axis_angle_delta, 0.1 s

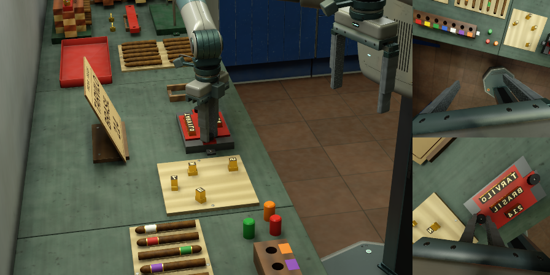R 538 -225 44, 0 -1 -100, -93 -37 0, 27. L 460 248 325, 0 0 -100, 0 -100 0, 128. Base. Camera 1361 1184 921, -44 -76 -48, -86 51 -3

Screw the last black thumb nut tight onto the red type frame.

right position: 0.0 0.0 0.1; rotation: 0.00 0.00 -1.00 27.0; gripper: 0.0
left position: 0.0 0.0 0.0
base: 0.0 0.0 0.0
